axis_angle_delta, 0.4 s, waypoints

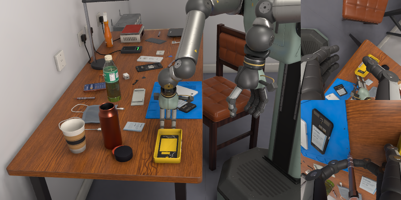R 558 -62 51, -17 -42 -89, 48 76 -45, 5, tips 0 -13 129, 23 79 145, 0 10 131, -23 81 144. L 472 292 216, 18 0 -98, 98 -2 18, 52, tips 0 36 145, 23 -34 146, 0 -34 146, -23 -34 146. Base. Camera 1056 971 770, -33 -80 -49, -90 42 -8

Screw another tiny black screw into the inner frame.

right position: -0.6 -0.9 0.0; rotation: 0.80 -0.60 0.00 6.9; gripper: 0.0; thumb: 0.0 2.2 -1.7; index: 0.0 0.2 -0.1; middle: 0.0 -3.3 -3.3; ring: 0.0 0.1 0.0
left position: 0.0 0.0 0.0; gripper: 5.2; thumb: 0.0 0.0 0.0; index: 0.0 0.0 0.0; middle: 0.0 0.0 0.0; ring: 0.0 0.0 0.0
base: 0.0 0.0 0.0
